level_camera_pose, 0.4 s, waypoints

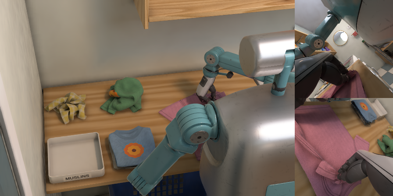R 287 1203 1431, 43 88 20, -80 47 -37, 0, tips 15 37 125, 21 50 125, 5 49 125. L 382 1205 1176, 65 74 14, -73 67 -15, 0, tips 15 -37 125, 21 -52 126, 9 -51 125. Base. Camera 1234, 1 64 77, 100 -1 0
R572801608543588520420547463000t500500500i500500500m500500500 L596801544565574514427567485000t500500500i500500500m500500500 B500500500

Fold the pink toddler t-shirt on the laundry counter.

R571801608535592517416539461015t500491499i500516500m499516500 L595801544555583511419556483013t500509500i500491499m497486500
